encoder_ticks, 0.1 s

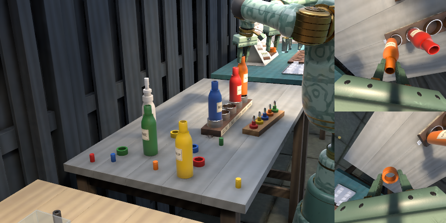R joints 110 47 -112 90 -111 91 -155, 529 -299 247, 12 -2 -99, 20 98 1, 41. L joints 104 -7 -111 61 125 -82 77, 537 -70 226, 19 -5 -98, 22 98 0, 27. Torso joints 419. Base. Camera -558 1363 593, 71 -62 -32, -67 -74 -5
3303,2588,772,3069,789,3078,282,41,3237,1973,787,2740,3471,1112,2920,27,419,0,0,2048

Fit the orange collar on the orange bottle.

3300,2583,772,3057,793,3078,275,31,3205,1965,780,2719,3453,1129,2904,0,418,0,0,2048
